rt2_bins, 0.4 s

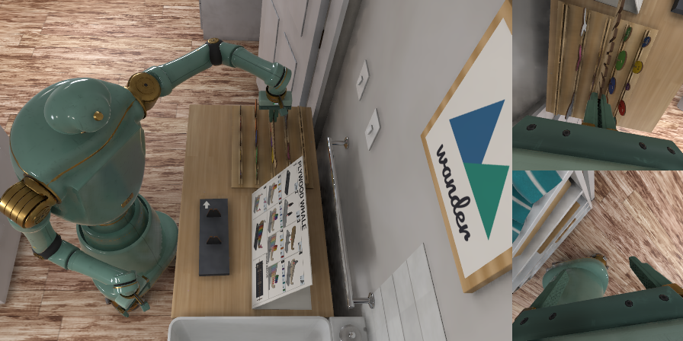R 320 -221 610, 0 0 -100, 0 -100 0, 110. L 441 497 996, 1 1 -100, -84 -54 -1, 3. Base. Camera 842 -410 2200, -24 48 -85, 85 52 5

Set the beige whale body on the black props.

0 128 128 128 128 128 128 0 109 46 127 129 129 128 255 128 128 128
